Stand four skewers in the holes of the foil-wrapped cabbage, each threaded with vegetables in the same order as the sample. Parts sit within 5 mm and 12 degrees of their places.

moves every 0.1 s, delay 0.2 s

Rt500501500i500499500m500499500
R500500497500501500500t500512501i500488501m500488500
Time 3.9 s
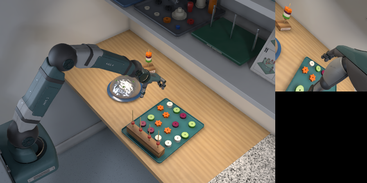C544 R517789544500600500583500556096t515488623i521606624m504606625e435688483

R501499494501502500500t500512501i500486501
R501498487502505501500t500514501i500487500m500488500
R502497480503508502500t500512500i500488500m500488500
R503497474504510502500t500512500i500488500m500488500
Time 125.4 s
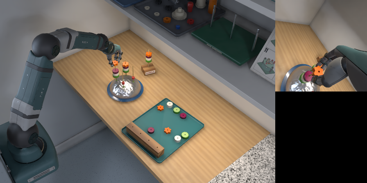C544 R471782591501600502552498585027t515525625i522567626m504567625e418687498

R500521501
R500514501t501504499i499497499m500499500
R500506501t500502500i500499500
R500503500t500499500i500501500m500501500
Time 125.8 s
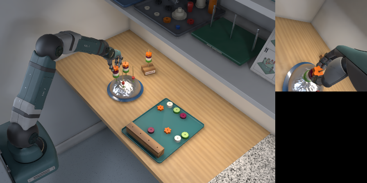C544 R471791592501600502552498585027t515525625i522567626m504567625e420691501

Rt500497500i500503500m500503500
Rt500495500i500505500m500506500
Rt500495500i500507500m500507500
Rt500497499i500505499m500504499
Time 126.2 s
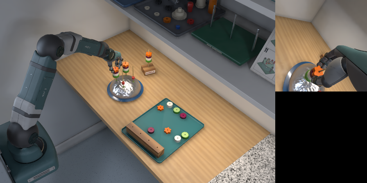C544 R471792592501600502552498585032t515522625i522569626m504569626e420691502

Rt500500499i500502499
R500499500
R500494500
R500486500i500499500
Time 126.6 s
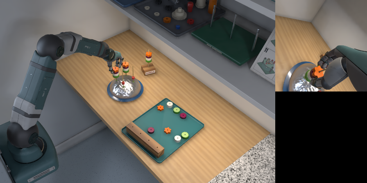C544 R471792592501600502552498585040t515519624i522574625m504574625e420691502

R502473499
R505462497500501500500
R514463492500503500500
R524473487500505500500
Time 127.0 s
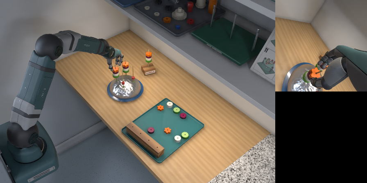C544 R471784592501600502552498585039t515520624i522574625m504574625e418687498

R535486482500507500500
R543498477500509500500
R547509475500509500500
R547517475500509500500
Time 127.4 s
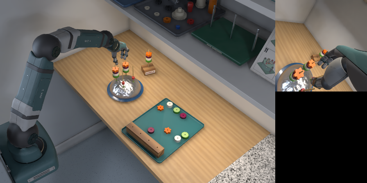C544 R482775586501600502559498581039t515520624i522574625m504574625e421686494

R545523476500508500500
R543527477500508500500
R541529477500507500500
R541530477500507499500
